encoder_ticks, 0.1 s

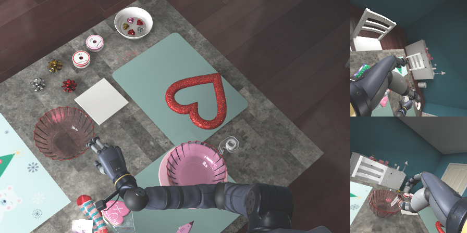R joints 9 21 -9 109 131 73 -106, 571 -423 240, 54 -49 -68, 30 -65 70, 51, tips 15 14 124, 24 80 125, 6 80 125, -10 40 66, -22 39 60. L joints 58 13 -7 107 54 -86 105, 595 68 588, 17 -99 -2, -89 -16 42, 96, tips 15 12 123, 21 -106 124, 4 -106 125, -13 -107 122, -28 -104 102. Torso joints 750. Camera 390 185 1740, -4 -46 -89, -99 -7 8
2153,2291,1949,3291,3535,2876,845,51,15,14,124,24,80,125,6,80,125,-10,40,66,-22,39,60,2709,2194,1965,3262,2663,1066,3246,96,15,12,123,21,-106,124,4,-106,125,-13,-107,122,-28,-104,102,750

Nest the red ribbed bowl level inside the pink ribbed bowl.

2167,2300,1919,3194,3535,2835,833,51,15,14,124,24,79,126,6,81,125,-10,41,66,-21,39,60,2709,2194,1965,3261,2663,1066,3246,96,15,12,123,21,-106,124,4,-106,125,-13,-107,122,-28,-104,102,750
